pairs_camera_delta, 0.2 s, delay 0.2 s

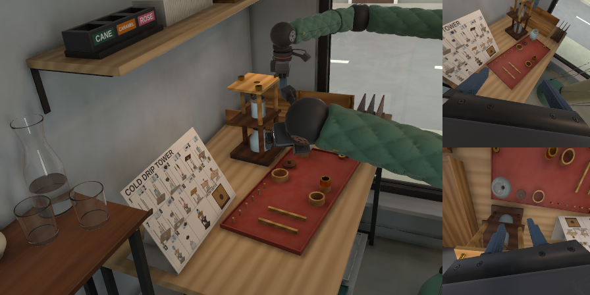R 232 -213 1592, 8 87 49, -19 49 -85, 45. L 172 -13 1014, 3 19 98, 100 -9 -2, 110. Camera 927, -9 -87 -49

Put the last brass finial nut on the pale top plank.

R: position x=+83 y=+62 z=+22 rotation rx=-2.3 ry=-20.9 rz=-12.1 | L: position x=+0 y=+1 z=+0
